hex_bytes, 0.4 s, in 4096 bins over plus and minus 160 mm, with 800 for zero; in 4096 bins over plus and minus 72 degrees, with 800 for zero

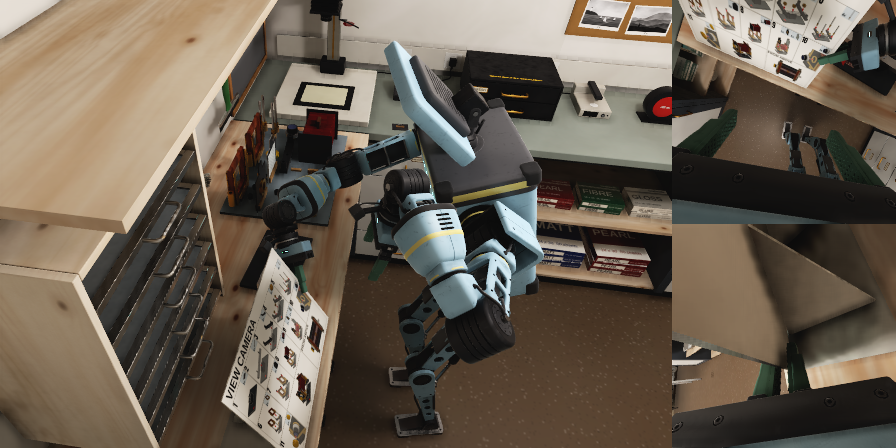R -61 1043 870, 30 66 -69, -86 50 11, 9. L 108 822 787, -26 97 -1, -4 0 100, 110. Base. Camera 1175, 2 68 73, 100 -3 0

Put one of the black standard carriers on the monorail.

8048048037F9808808FFC800800800800800800000800800800
